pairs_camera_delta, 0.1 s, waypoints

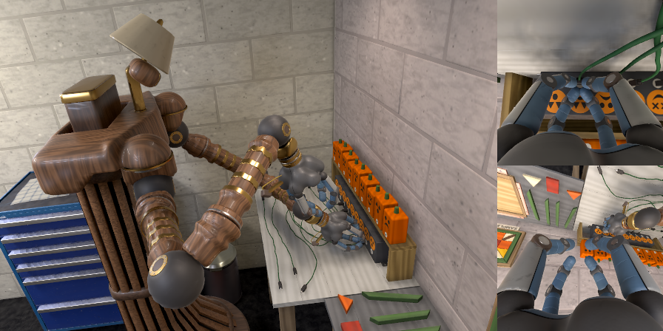R 206 112 1021, 50 70 51, 35 -70 62, 35, tips 0 -28 179, 27 0 178, 0 27 178, -27 0 178. L 446 299 1417, 84 47 26, -40 23 89, 8, tips 0 17 177, 19 -2 178, 1 -11 173, -10 2 173. Base. Camera 986, -10 -89 -44

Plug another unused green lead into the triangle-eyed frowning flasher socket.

R: position x=+0 y=+0 z=+0 rotation rx=-0.2 ry=-0.1 rz=+0.4 grip=+1 thumb thumb_x=+0 thumb_y=+0 thumb_z=+0 index index_x=+0 index_y=+0 index_z=+0 middle middle_x=+0 middle_y=+0 middle_z=+0 ring ring_x=+0 ring_y=+0 ring_z=+0 | L: position x=+10 y=-2 z=+1 rotation rx=+0.1 ry=+0.9 rz=-0.6 grip=-8 thumb thumb_x=-1 thumb_y=-9 thumb_z=-6 index index_x=-14 index_y=+7 index_z=-8 middle middle_x=-1 middle_y=+6 middle_z=-4 ring ring_x=+6 ring_y=-2 ring_z=-4 | base forward=+0 left=+0 turn_left=+0.0
